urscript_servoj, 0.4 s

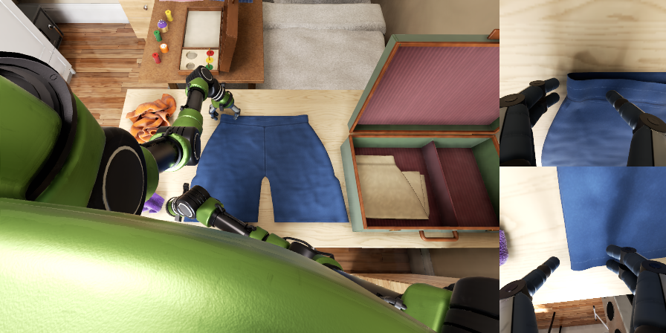R joints -79 13 68 24 -48 140, 145 295 33, 0 0 -100, 31 -95 0, 66, tips 0 -42 145, 12 41 146, -12 41 146. L joints 21 26 49 40 -82 77, 588 341 33, 0 0 -100, 29 -96 0, 66, tips 0 42 146, 12 -41 147, -12 -41 147. Torso joints 759. Base. Head 22 69. Camera 85 24 939, 33 13 -93, 37 -93 0
servoj([-1.3831, 0.2309, 1.1934, 0.4253, -0.8376, 2.4488]) # right
rq_move(122) # right
set_thumb([0.000, -0.042, 0.145]) # right
set_index([0.012, 0.041, 0.146]) # right
set_middle([-0.012, 0.041, 0.146]) # right
servoj([0.3662, 0.4564, 0.8585, 0.7040, -1.4228, 1.3461]) # left
rq_move(121) # left
set_thumb([0.000, 0.042, 0.146]) # left
set_index([0.012, -0.041, 0.147]) # left
set_middle([-0.012, -0.041, 0.147]) # left
set_torso([0.759])
set_base([0.000, 0.000, 0.0000])
set_head([0.3825, 1.2014])

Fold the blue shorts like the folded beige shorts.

servoj([-1.3864, 0.2519, 1.1442, 0.4346, -0.8107, 2.4357]) # right
rq_move(121) # right
servoj([0.3773, 0.4630, 0.8273, 0.7049, -1.4106, 1.3219]) # left
set_base([0.000, 0.000, -0.0001])
set_head([0.3808, 1.2007])
